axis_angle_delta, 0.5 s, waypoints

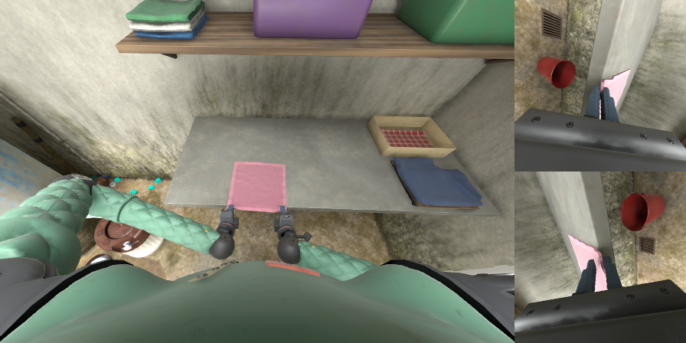R 424 -114 834, 87 -1 -50, -50 1 -87, 17. L 438 119 831, 87 -2 -50, 50 -1 87, 5. Base. Head 0 55. Camera 129 0 1571, 57 0 -82, 0 -100 0

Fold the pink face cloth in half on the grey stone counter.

right position: -0.5 0.0 -0.5; gripper: 0.0
left gripper: 0.7
base: 0.0 0.0 0.0
head: 0.2 0.0
